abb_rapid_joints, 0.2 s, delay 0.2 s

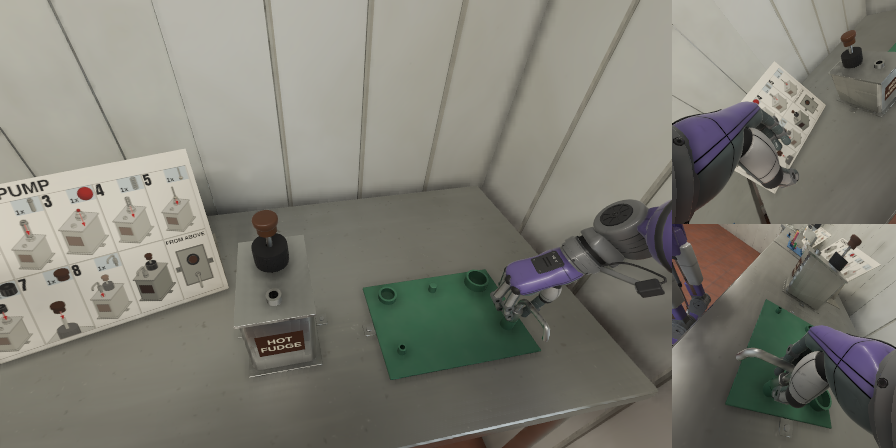R joints 92 81 -115 77 144 -54 -105, 349 -447 894, 0 0 -100, 34 94 0, 15, tips 15 30 124, 24 59 126, 6 61 125, -10 40 65. L joints 32 90 -9 122 89 -61 9, 402 323 1134, 0 1 -100, -91 41 0, 37, tips 15 -21 125, 24 -73 125, 6 -73 126, -10 -40 66. Torso joints 513. Base. Head -17 41. Camera 114 -25 1416, 72 -22 -66, -30 -96 0
T_ROB_R: MoveAbsJ [91.6,80.8,-115.4,76.8,143.8,-53.6,-104.6], vmax, fine, tool0;
T_ROB_R: g_MoveTo 15.1;
T_ROB_R: Set_thumb [14.8,30.1,124.4];
T_ROB_R: Set_index [23.9,59.4,125.6];
T_ROB_R: Set_middle [6.3,61.1,125.2];
T_ROB_R: Set_ring [-10.0,40.5,64.6];
T_ROB_L: MoveAbsJ [31.6,89.9,-9.3,121.7,88.9,-61.1,8.7], vmax, fine, tool0;
T_ROB_L: g_MoveTo 37.0;
T_ROB_L: Set_thumb [15.3,-21.1,124.6];
T_ROB_L: Set_index [23.6,-72.9,125.3];
T_ROB_L: Set_middle [6.2,-73.4,125.8];
T_ROB_L: Set_ring [-10.0,-40.2,66.0];
Set_torso [512.9];
Set_base [0.0,0.0,0.0];
Set_head [-17.2,41.3];

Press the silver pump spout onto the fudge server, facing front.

T_ROB_R: MoveAbsJ [93.6,82.6,-114.5,78.9,141.0,-54.9,-101.6], vmax, fine, tool0;
T_ROB_R: g_MoveTo 0.1;
T_ROB_R: Set_thumb [17.0,46.8,119.6];
T_ROB_R: Set_index [22.1,49.4,122.7];
T_ROB_R: Set_middle [6.1,53.1,122.2];
T_ROB_R: Set_ring [-9.9,40.4,60.5];
T_ROB_L: MoveAbsJ [31.5,90.3,-9.4,121.7,89.2,-60.7,8.7], vmax, fine, tool0;
T_ROB_L: Set_thumb [15.4,-21.4,124.7];
T_ROB_L: Set_ring [-10.0,-40.2,66.1];
Set_base [-0.1,-0.1,0.0];
